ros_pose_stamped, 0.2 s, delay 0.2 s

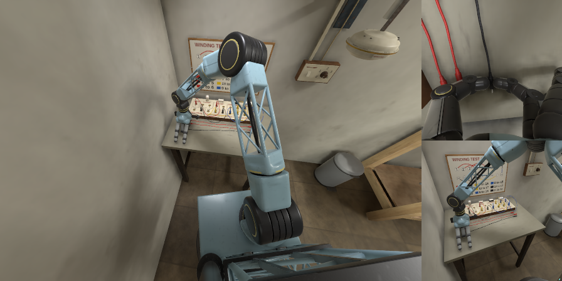R 694 291 3, -6 2 -100, -93 36 7, 6, tips 0 -16 156, 30 125 157, 0 12 160, -30 125 157. Base. Camera 12 194 786, 58 -7 -81, -12 -99 0
pose: {position: {x: 0.6942, y: 0.2912, z: 0.0027}, orientation: {x: 0.564, y: -0.825, z: -0.026, w: 0.020}}
gripper: {position: 0.0056}
thumb: {thumb_x: 0.0000, thumb_y: -0.0164, thumb_z: 0.1562}
index: {index_x: 0.0303, index_y: 0.1250, index_z: 0.1566}
middle: {middle_x: 0.0000, middle_y: 0.0125, middle_z: 0.1599}
ring: {ring_x: -0.0303, ring_y: 0.1250, ring_z: 0.1567}
base: {forward: 0.0000, left: 0.0000, turn_left: 0.000}

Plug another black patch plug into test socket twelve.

pose: {position: {x: 0.6875, y: 0.2941, z: 0.0163}, orientation: {x: 0.565, y: -0.824, z: -0.029, w: 0.024}}
gripper: {position: 0.0000}
thumb: {thumb_x: 0.0000, thumb_y: -0.0040, thumb_z: 0.1500}
index: {index_x: 0.0303, index_y: 0.1122, index_z: 0.1667}
middle: {middle_x: 0.0000, middle_y: -0.0094, middle_z: 0.1463}
ring: {ring_x: -0.0303, ring_y: 0.1116, ring_z: 0.1677}
